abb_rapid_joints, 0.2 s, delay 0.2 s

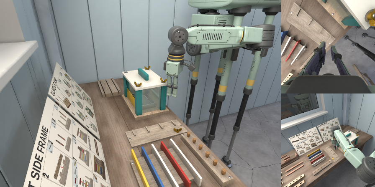R joints -101 105 81 118 -107 -91 32, 544 269 909, 0 0 -100, -76 -65 0, 16. Torso joints 621. Base. Camera 921 868 1252, -31 -84 -45, -94 35 -1
MoveAbsJ [-101.3,104.7,80.6,117.7,-107.5,-91.4,31.6], vmax, fine, tool0;
g_MoveTo 16.0;
Set_torso [620.7];
Set_base [0.0,0.0,0.0];

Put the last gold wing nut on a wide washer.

MoveAbsJ [-102.0,100.6,92.5,112.6,-98.6,-83.5,10.3], vmax, fine, tool0;
Set_torso [619.7];
